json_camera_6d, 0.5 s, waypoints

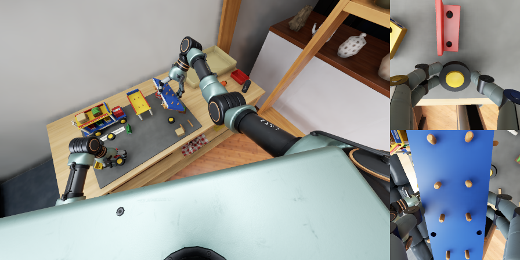R -136 -183 670, -51 67 54, 74 2 67, 81, tips 0 -49 145, 12 49 147, -12 49 146. L -415 165 710, 3 45 89, 84 -49 22, 41, tips 0 31 146, 12 -26 146, -12 -29 147. Base. Camera 1512, 0 -46 -89
{"right": {"position": [-0.136, -0.183, 0.670], "rotation": [-0.437, -0.744, 0.506, 0.738, 0.024, 0.674], "gripper": 0.081, "thumb": [0.000, -0.049, 0.145], "index": [0.012, 0.049, 0.147], "middle": [-0.012, 0.049, 0.146]}, "left": {"position": [-0.415, 0.165, 0.710], "rotation": [-0.534, -0.750, 0.391, 0.845, -0.489, 0.216], "gripper": 0.041, "thumb": [0.000, 0.031, 0.146], "index": [0.012, -0.026, 0.146], "middle": [-0.012, -0.029, 0.147]}, "base": [0.000, 0.000, 0.000]}

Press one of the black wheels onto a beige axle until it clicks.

{"right": {"position": [-0.136, -0.183, 0.669], "rotation": [-0.438, -0.744, 0.504, 0.737, 0.024, 0.675], "gripper": 0.067, "thumb": [0.000, -0.005, 0.134], "index": [0.012, 0.013, 0.141], "middle": [-0.012, 0.013, 0.141]}, "left": {"position": [-0.344, 0.069, 0.652], "rotation": [-0.578, -0.708, 0.405, 0.763, -0.645, -0.039], "gripper": 0.000, "thumb": [0.000, -0.010, 0.126], "index": [0.012, 0.007, 0.133], "middle": [-0.012, 0.003, 0.134]}, "base": [0.000, 0.000, 0.000]}
